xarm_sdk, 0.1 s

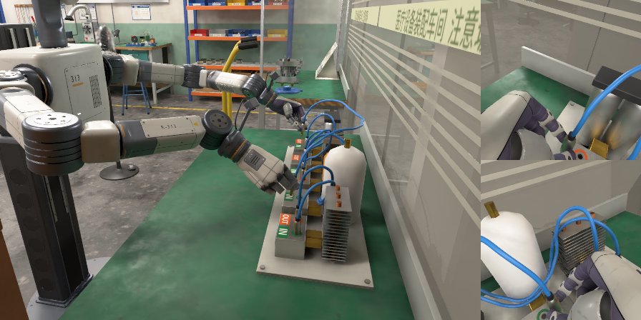R 759 -174 902, 52 48 -71, 67 -74 0, 2, tips 15 35 123, 16 60 125, 6 45 62, -10 43 56, -22 42 51. L 756 290 899, 50 -50 -71, -70 -71 1, 2, tips 16 -34 124, 16 -58 126, 7 -45 63, -10 -43 55, -22 -42 51. Base. Camera 808 -936 1278, -20 90 -38, 98 22 0
right.set_servo_cartesian([759.3, -173.6, 902.1, -179.6, -44.9, 42.2])
right.set_gripper_position(21)
right.move_thumb(15.4, 35.1, 123.5)
right.move_index(15.9, 59.6, 124.8)
right.move_middle(6.3, 45.3, 62.3)
right.move_ring(-10.0, 43.3, 55.7)
right.move_little(-21.9, 41.9, 50.6)
left.set_servo_cartesian([755.5, 289.5, 899.4, 179.6, -45.0, -44.1])
left.set_gripper_position(22)
left.move_thumb(16.0, -34.1, 124.0)
left.move_index(16.2, -58.5, 125.5)
left.move_middle(6.6, -44.7, 62.8)
left.move_ring(-10.4, -43.3, 55.4)
left.move_little(-21.9, -42.0, 50.6)
base.move(0.0, 0.0, 0.0)

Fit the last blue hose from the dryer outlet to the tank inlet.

right.set_servo_cartesian([772.2, -162.8, 896.5, -179.9, -45.3, 42.4])
right.set_gripper_position(0)
right.move_thumb(16.9, 46.1, 120.0)
right.move_index(16.8, 48.6, 121.4)
right.move_middle(6.2, 45.4, 62.4)
right.move_ring(-10.1, 43.6, 55.6)
right.move_little(-21.5, 41.9, 50.5)
left.set_servo_cartesian([768.7, 277.3, 894.8, 179.6, -45.0, -44.1])
left.set_gripper_position(3)
left.move_thumb(17.1, -47.4, 119.9)
left.move_index(18.0, -44.9, 121.2)
left.move_middle(6.6, -44.8, 62.8)
left.move_ring(-10.6, -43.0, 55.5)
left.move_little(-21.3, -41.7, 50.9)
base.move(-0.1, 0.0, 0.0)
